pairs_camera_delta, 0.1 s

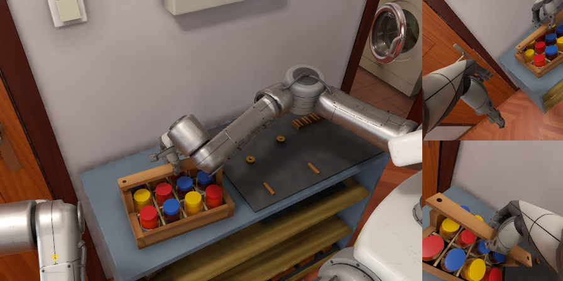R -108 72 1046, 1 72 69, -40 -63 67, 28, tips 15 27 134, 26 72 135, 7 72 135, -11 47 60. L -326 209 769, -2 74 68, 35 64 -69, 104, tips 9 10 133, 25 -112 135, 7 -113 135, -11 -113 131. Base. Camera 944, 2 -74 -68

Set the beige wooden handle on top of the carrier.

R: position x=-2 y=+1 z=+4 rotation rx=-0.1 ry=+0.1 rz=+0.0 grip=-15 thumb thumb_x=+1 thumb_y=+18 thumb_z=-4 index index_x=-1 index_y=-8 index_z=-2 middle middle_x=-1 middle_y=-8 middle_z=-2 ring ring_x=+0 ring_y=+0 ring_z=+0 | L: position x=+0 y=+0 z=+1 | base forward=+0 left=+0 turn_left=+0.0
